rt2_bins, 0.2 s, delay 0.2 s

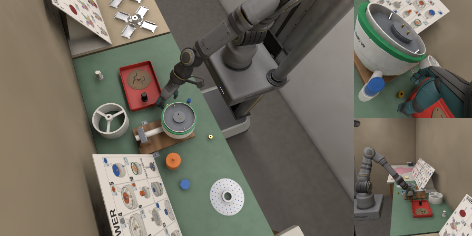R 429 100 55, 0 0 -100, 96 26 0, 57, tips 13 5 105, 20 74 105, 6 74 105. Base. Camera 575 450 804, -19 -33 -92, -93 37 5

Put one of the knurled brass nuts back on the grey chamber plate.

0 128 128 128 128 128 128 73 128 128 128 128 128 128 128 128 128 128 128 128
